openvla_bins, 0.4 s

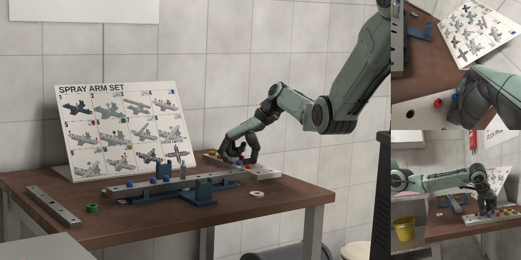R 139 112 1907, -3 98 19, -97 -8 24, 13, tips 22 34 128, 24 79 130, 8 52 89, -14 49 79. Base. Camera 487, 3 -98 -19

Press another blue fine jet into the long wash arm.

128 128 128 128 128 128 14 128 131 128 128 124 128 128 128 128 128 128 128 128 128 128
